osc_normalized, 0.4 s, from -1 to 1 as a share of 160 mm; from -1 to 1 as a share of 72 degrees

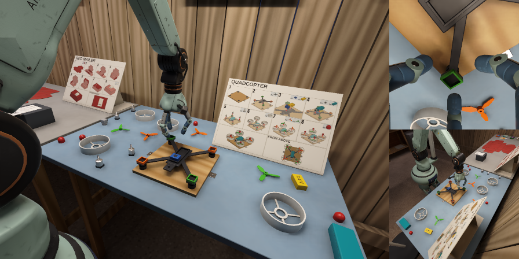R 454 0 94, 3 -1 -100, -37 93 -2, 53, tips 0 -35 147, 29 17 147, -30 17 147. Base. Camera -82 -297 406, 83 33 -45, 40 -92 7

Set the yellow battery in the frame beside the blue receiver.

[0.036, -0.579, -0.018, -0.003, 0.004, -0.017, 0.24, 0.000, 0.000, 0.000, 0.000, 0.000, 0.000, 0.000, 0.000, 0.000, 0.000, 0.000, 0.000]
